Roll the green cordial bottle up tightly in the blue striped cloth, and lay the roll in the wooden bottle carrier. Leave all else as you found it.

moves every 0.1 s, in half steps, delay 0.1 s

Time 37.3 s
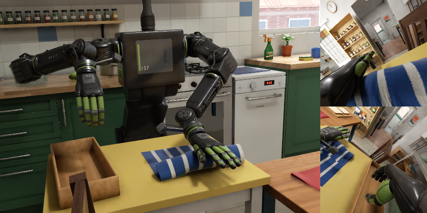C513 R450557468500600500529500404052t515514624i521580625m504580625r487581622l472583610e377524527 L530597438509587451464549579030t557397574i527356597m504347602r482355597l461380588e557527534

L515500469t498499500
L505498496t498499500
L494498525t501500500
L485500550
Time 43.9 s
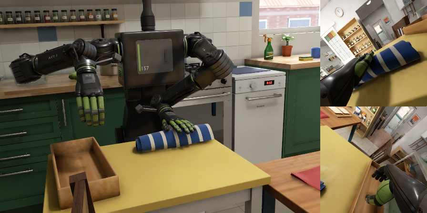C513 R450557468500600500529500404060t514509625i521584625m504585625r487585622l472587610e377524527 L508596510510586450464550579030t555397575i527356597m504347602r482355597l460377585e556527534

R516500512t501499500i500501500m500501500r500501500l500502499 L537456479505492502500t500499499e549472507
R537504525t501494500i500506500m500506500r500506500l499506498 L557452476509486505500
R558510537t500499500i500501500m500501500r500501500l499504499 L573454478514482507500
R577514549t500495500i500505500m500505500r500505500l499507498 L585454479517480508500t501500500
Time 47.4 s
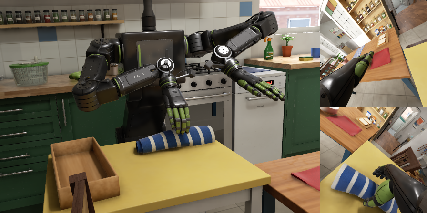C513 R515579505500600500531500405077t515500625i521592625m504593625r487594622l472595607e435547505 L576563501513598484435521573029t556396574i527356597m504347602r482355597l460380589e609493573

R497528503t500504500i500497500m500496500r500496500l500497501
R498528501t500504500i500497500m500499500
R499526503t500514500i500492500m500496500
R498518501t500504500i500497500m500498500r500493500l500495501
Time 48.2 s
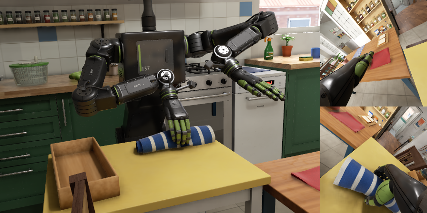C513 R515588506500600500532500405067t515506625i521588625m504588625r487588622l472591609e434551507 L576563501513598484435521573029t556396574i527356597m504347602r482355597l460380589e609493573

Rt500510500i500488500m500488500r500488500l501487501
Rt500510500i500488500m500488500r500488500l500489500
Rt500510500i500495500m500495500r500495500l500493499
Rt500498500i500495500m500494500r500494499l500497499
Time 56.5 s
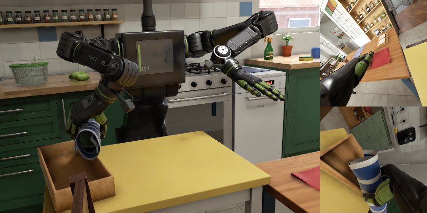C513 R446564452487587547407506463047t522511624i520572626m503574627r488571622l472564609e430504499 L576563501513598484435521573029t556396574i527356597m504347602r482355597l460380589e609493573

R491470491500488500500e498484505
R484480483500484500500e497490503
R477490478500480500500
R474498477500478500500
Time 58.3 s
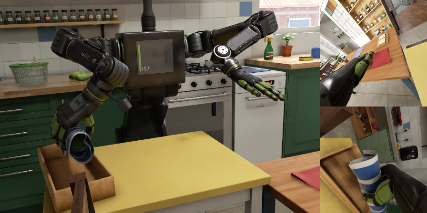C513 R438566444476587544419507442047t522511624i520572626m503574627r488571622l472564609e427503499 L576563501513598484435521573029t556396574i527356597m504347602r482355597l460380589e609493573

R501538502509502505500
R501540502507502506500
R501540502506500504500
R498536501505500502500
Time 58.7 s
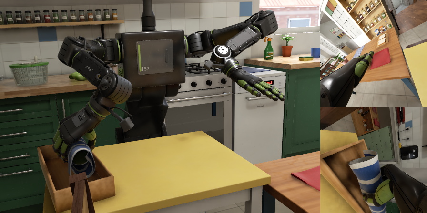C513 R438576445473583549418507443047t523511624i520572626m503574627r488571622l472564609e432510498 L576563501513598484435521573029t556396574i527356597m504347602r482355597l460380589e608493573

R498532501
R498528501503500501500
R498520501
R496512502
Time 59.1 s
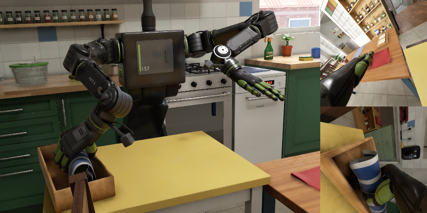C513 R437583444473582550418508443047t523511624i520572626m503574627r488571622l472564609e435516498 L576563501513598484435521573029t556396574i527356597m504347602r482355597l460380589e609493573

R497506503
R499502503
R499498503
R499496503
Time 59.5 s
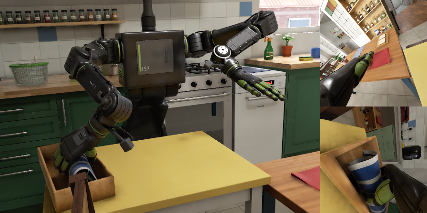C513 R437585444473582550418508443047t523511624i520572626m503574627r488571622l472564609e435517498 L576563501513598484435521573029t556396574i527356597m504347602r482355597l460380589e608493573

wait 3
R501496502
R501498502
R499500503e511502500
R499502503e512498501
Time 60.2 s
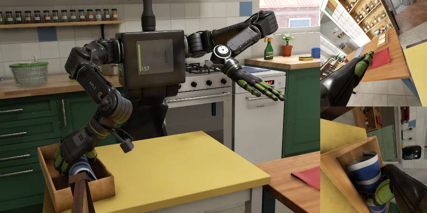C513 R437586444473582550418508443047t523511624i520572626m503574627r488571622l472564609e436517498 L576563501513598484435521573029t556396574i527356597m504347602r482355597l460380589e609493573

R502500504e509504500
R502498504e508510499
Re507502501
hold
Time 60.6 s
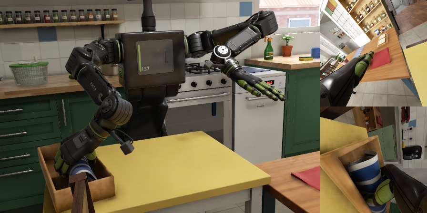C513 R437587444473582550418508443047t523511624i520572626m503574627r488571622l472564609e436518498 L576563501513598484435521573029t556396574i527356597m504347602r482355597l460380589e608493573

hold
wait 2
R499498503t499543488m501483494r500495499
Rt497533493i501484496m501490496r500500499l500506501
Rt493512499i501501499m501503498r500509500l499515502
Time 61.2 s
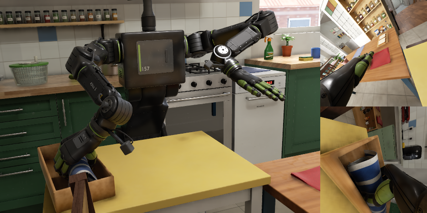C513 R437587444473582550418508443047t523511624i520572626m503574627r487571622l472564609e437517498 L576563501513598484435521573029t556396574i527356597m504347602r482355597l460380589e608493573

Rt492497500i501513499m500512498r500514500l498522500
Rt492494500i500514500m500512499r500515500l500516499
Rt494493500i500512500m500510499r500509500l502509498
Rt498496500i500504500m500504500r500503500l502504499
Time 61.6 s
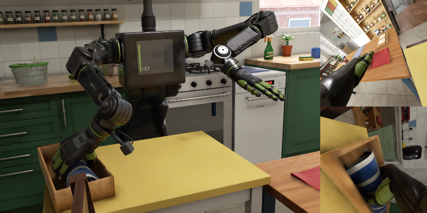C513 R437587444473582550418508443063t515508624i521586626m504586625r487586622l471586610e437517498 L576563501513598484435521573029t556396574i527356597m504347602r482355597l460380589e608493573

Rt500499500m500501500
R499496503m500499500l500502499
R500488504i500499500
R500478504497500499500r500501500
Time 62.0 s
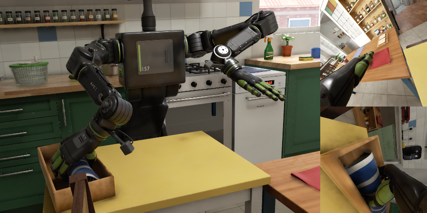C513 R437586444473582551418508443067t515506624i521588625m504588625r487588622l473588609e436517498 L576563501513598484435521573029t556396574i527356597m504347602r482355597l460380589e608493573

R499462503
R497446503497500499500
R497436508494500496500
R498430514489500494500
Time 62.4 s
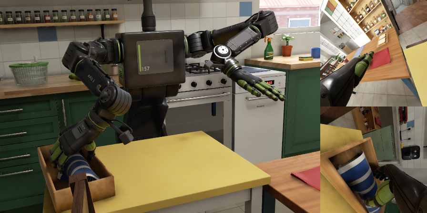C513 R437578444473583548418507443067t515506624i521588625m504588625r487588622l473587610e431509498 L576563501513598484435521573029t556396574i527356597m504347602r482355597l460380589e608493573

R497420523483500492500
R496414535477500488500e424432525
R495414542474500485500e419434534
R495418542474500485500
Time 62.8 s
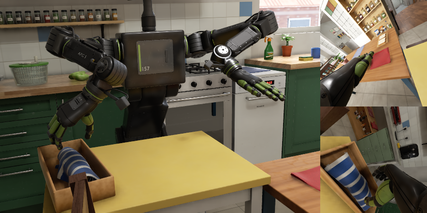C513 R437561449480591535419505442067t515506624i521588625m504588625r487588622l473587610e414495504 L576563501513598484435521573029t556396574i527356597m504347602r482355597l460380589e609493573

R497438532480502489500
R498462521489502494500
R500482509495500498500
R502494504
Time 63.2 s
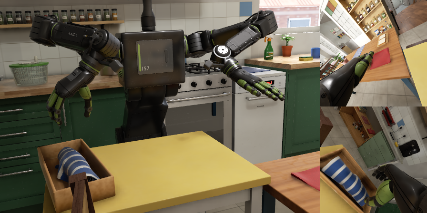C513 R436549455487597522419502442067t515506624i521588625m504588625r487588622l473587610e406490508 L576563501513598484435521573029t556396574i527356597m504347602r482355597l460380589e608493572

hold
hold
hold
hold
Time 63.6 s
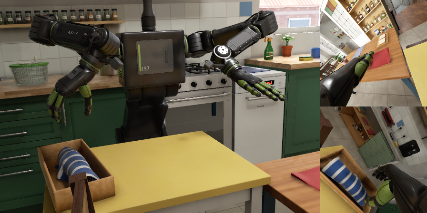C513 R436549455486597522419502441067t515506624i521588625m504588625r487588622l473587610e406490508 L576563501513598484435521573029t556396574i527356597m504347602r482355597l460380589e608493572

hold
hold
hold
hold
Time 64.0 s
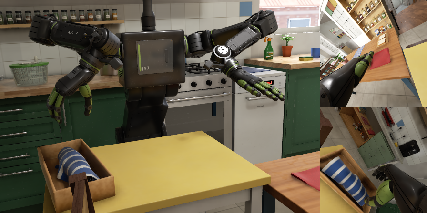C513 R436549455486597522419502441067t515506624i521588625m504588625r487588622l473587610e406490508 L576563501513598484435521573029t556396574i527356597m504347602r482355597l460380589e608493572

hold
hold
hold
hold
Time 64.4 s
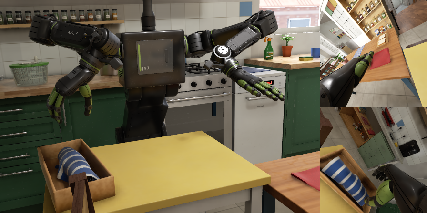C513 R436549455486597522419502441067t515506624i521588625m504588625r487588622l473587610e406490508 L576563501513598484435521573029t556396574i527356597m504347602r482355597l460380589e608493572

done
